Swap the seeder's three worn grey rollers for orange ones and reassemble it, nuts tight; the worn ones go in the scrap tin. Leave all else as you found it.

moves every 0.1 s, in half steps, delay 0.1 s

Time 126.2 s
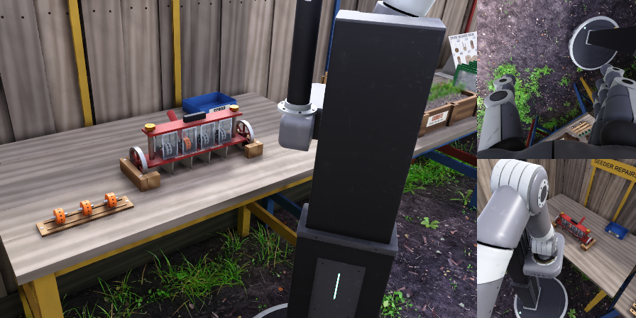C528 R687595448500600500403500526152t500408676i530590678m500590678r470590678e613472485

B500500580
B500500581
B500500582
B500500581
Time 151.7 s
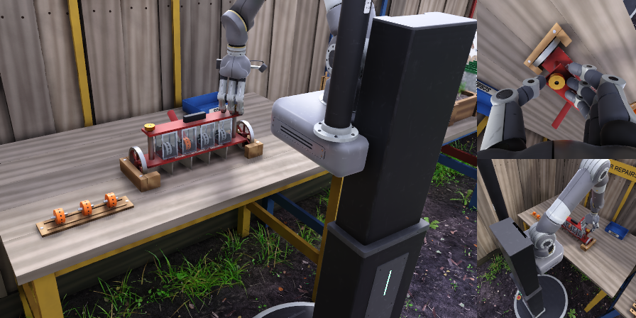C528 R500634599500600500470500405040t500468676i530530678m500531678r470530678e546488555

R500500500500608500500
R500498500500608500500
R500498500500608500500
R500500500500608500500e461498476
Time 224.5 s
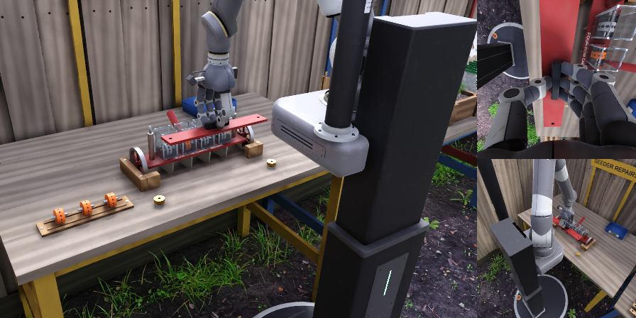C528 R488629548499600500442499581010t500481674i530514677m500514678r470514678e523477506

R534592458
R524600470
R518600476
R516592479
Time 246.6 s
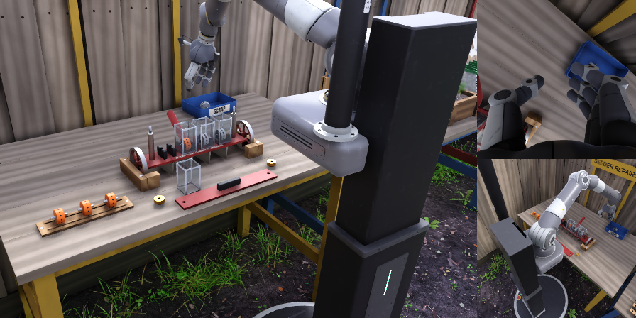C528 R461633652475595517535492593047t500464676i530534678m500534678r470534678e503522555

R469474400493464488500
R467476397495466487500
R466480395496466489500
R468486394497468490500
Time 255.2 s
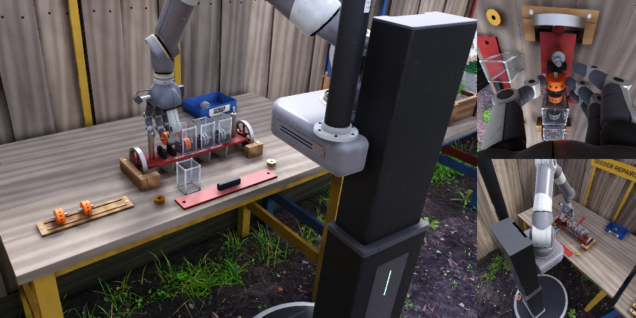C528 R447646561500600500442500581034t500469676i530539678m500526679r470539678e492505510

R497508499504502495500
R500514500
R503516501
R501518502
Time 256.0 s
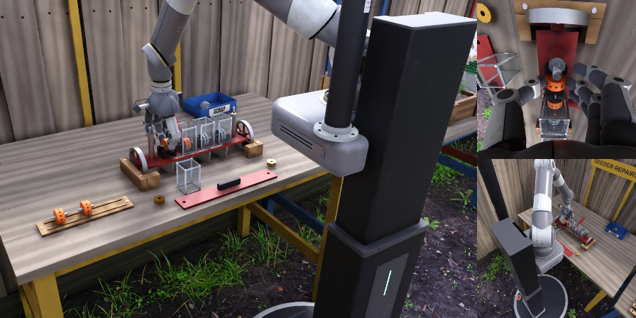C528 R447653561503600503442500582034t500469676i530539678m500526679r470539678e488510509

hold
hold
R502500499
hold
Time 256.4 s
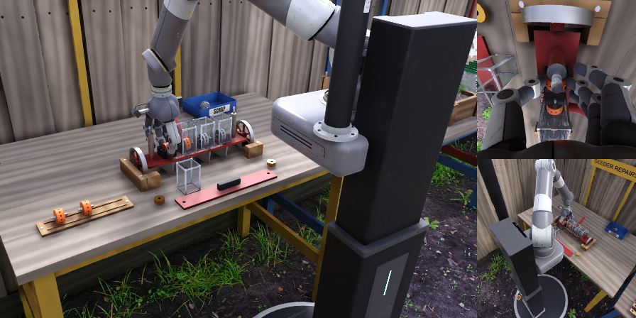C528 R447656561503600503442500582034t500469676i530539678m500526679r470539678e487512510

Rt500501500m500499499
Rt500500501m500499500
Rt500499500i500501500m500501500r500501500
Rt500498500i500503500m500501500r500503500
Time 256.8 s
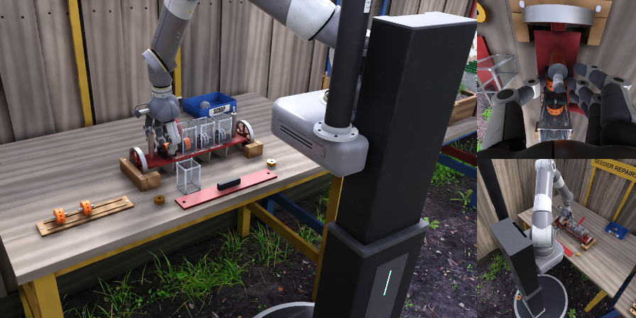C528 R447656561503600503442500582036t500468676i530539678m500527679r470539678e487512510

Rt500497499i500504500m500503500r500504500
Rt500496500i500505500m500504500r500505500
Rt500492500i500504500m500512499r500504500
Ri500501500r500501500
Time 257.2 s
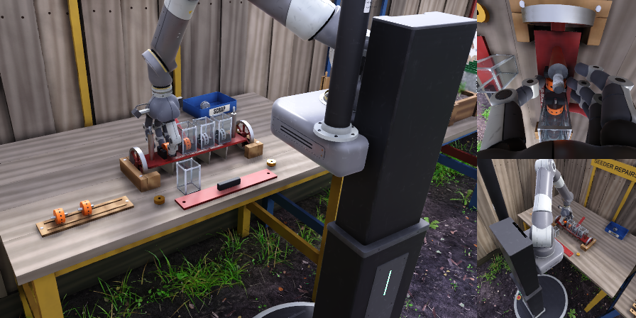C528 R447656561503600503442500582041t500465676i530542678m500530679r470543678e487512510

Ri500498500m500507499r500498500
Ri500495500r500495500
Ri500496500
hold
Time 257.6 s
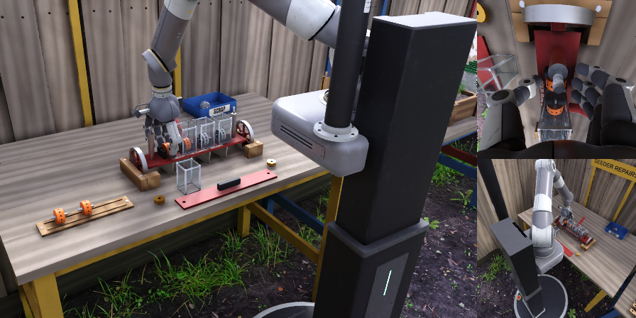C528 R447656561503600503442500582057t500459676i530542678m500540678r470542678e487512510

R500494500
R500476500
R500454500
R501430502
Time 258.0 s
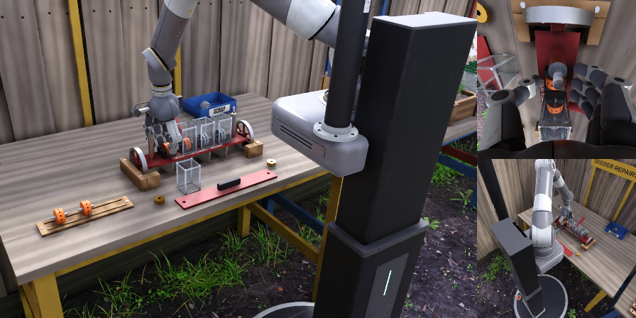C528 R447654561503600503442500582058t500459676i530540678m500540678r470540678e488510509

R503420498
R511428487
R518444476
R531468457e530464467
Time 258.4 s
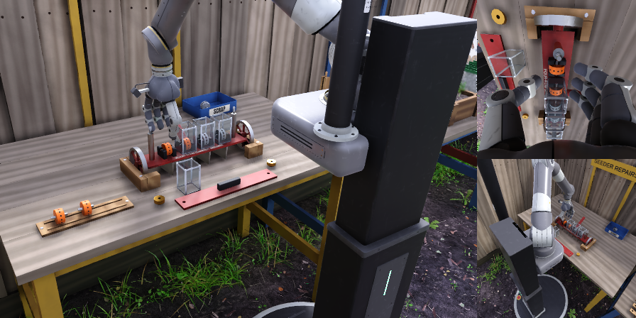C528 R448638560503600503442499582058t500459676i530540678m500540678r470540678e495500506

R544486443e529466463
R553498427e533466461
R559506421e536466461
R555516427498500501500e527476471
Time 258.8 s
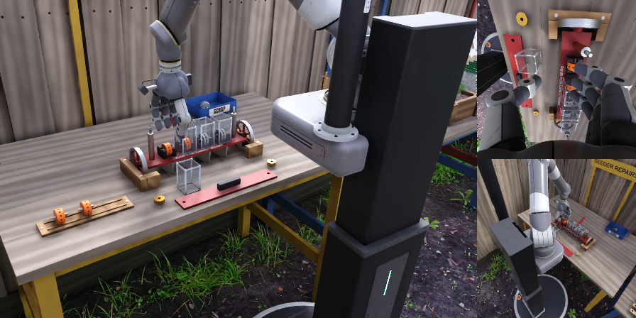C528 R457634548503600503442499582058t500459676i530540678m500540678r470540678e502492498

R544524443
R528538461498498501500
R518548476497498502500
R510550490497498502500
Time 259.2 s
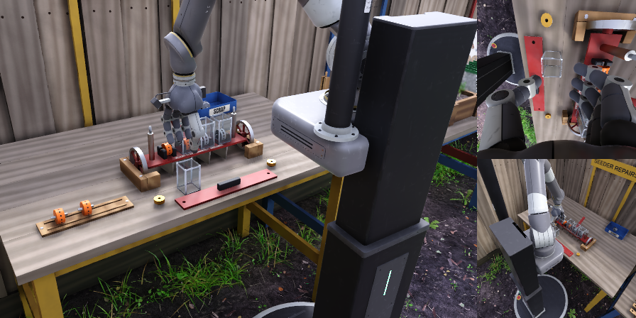C528 R466639535501600502442499581058t500459676i530540678m500540678r470540678e505489494

R503542498497498502500
R502524499
R500506500
hold
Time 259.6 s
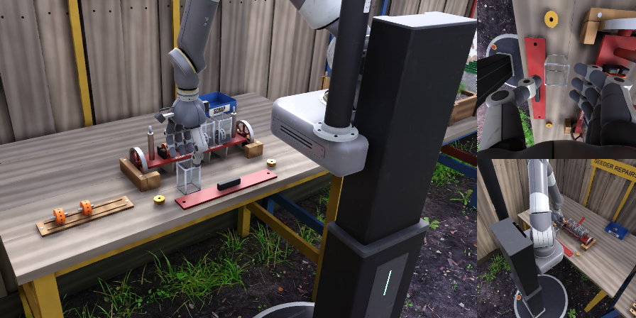C528 R468648533500600500441500581058t500459676i530540678m500540678r470540678e501493498

hold
R498514501t500495500i500504500m500504500r500504500
R498530501498498501500
R499538503t500496500i500503500
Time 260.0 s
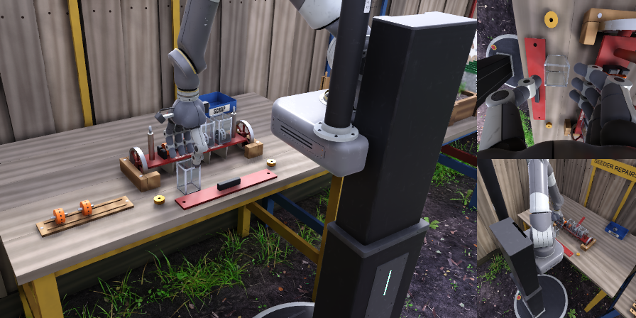C528 R467649533500600500441500581059t500458676i530540678m500541678r470540678e500493499

R499538503
R500532500
R500524500
R500512500
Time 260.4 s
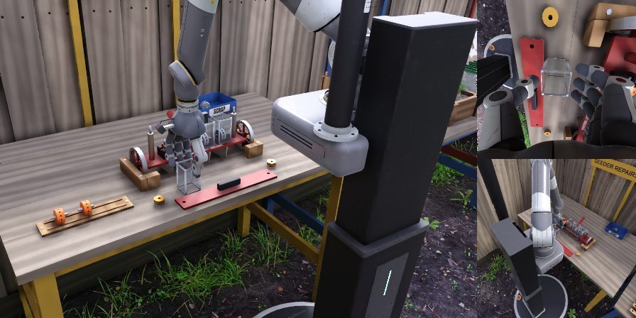C528 R467657533500600499440500580066t500455676i530543678m500543678r470543678e496498503

hold
hold
Rt500504500i500496500m500496500r500496500
Rt500512500i500488500m500488500r500488500
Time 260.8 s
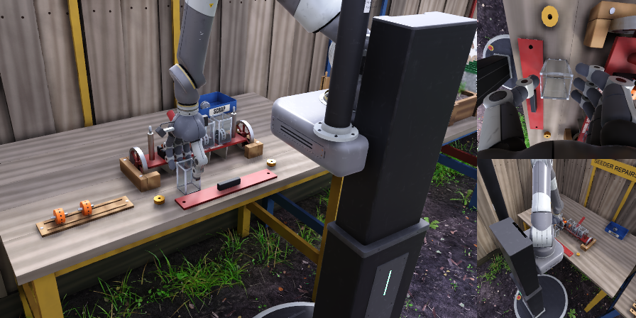C528 R467659533500600499440500580066t500455676i530543678m500543678r470543678e495499504

Rt500504500i500498500m500498500r500499500
Rt500502500i500498500m500498500r500498500
Rt500501500i500499500m500499500r500499500
Rt500506499i500495500m500495500r500495500
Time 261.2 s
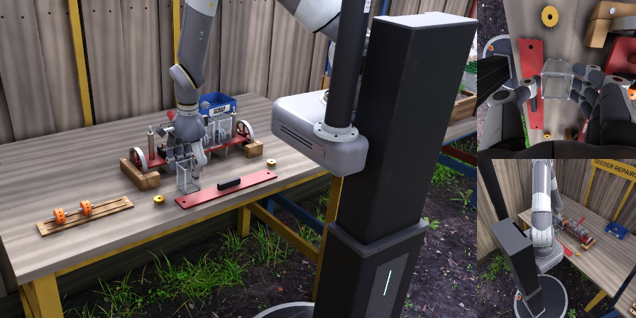C528 R467659533500600499440500580054t500460676i530538678m500538678r470538678e495499504

Rt500504500i500497500m500497500r500497500
Rt500502500i500499500m500499500r500499500
Rt500505498i500498499m500497499r500499499
Rt500510497i500495499m500495499r500496499
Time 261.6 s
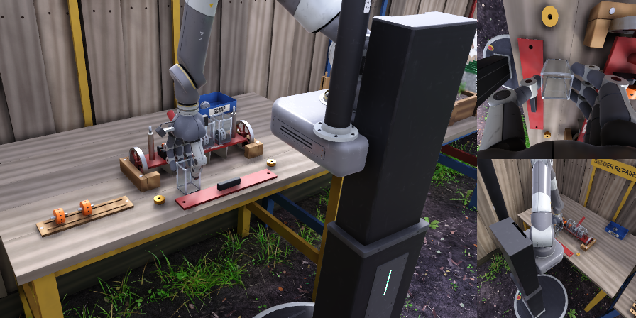C528 R467659533500600499440500580050t500462676i530535678m500536678r470535678e495499504

R500496500t500512497i500494499m500494499r500495499
R500476500
R502452499t500511498i500493499m500493499r500494500
R502426499
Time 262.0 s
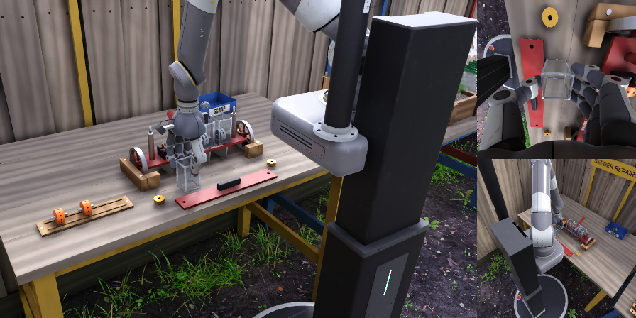C528 R467655533500600499440500580048t500464675i530535678m500535678r470534678e496498503

R501410502r500494499
R495408507
R489418518502500499500e542466472
R477438532
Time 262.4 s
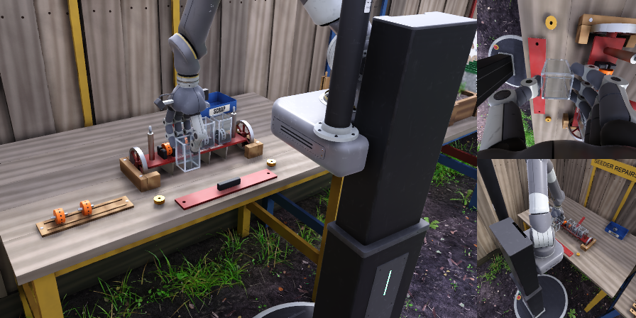C528 R467636534499600500440500580048t500464676i530534678m500535678r470534678e507487497

R464458546
R452478566499502498500
R443492578
R443500578500502500500
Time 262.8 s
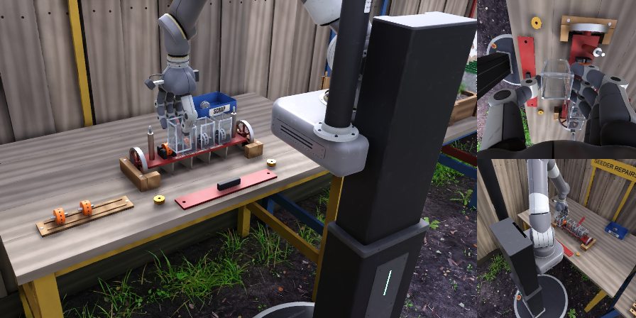C528 R458628546500600500441500581048t500464676i530534678m500535678r470534678e508486498

R451502567
R466504549
R478510533
R487520517
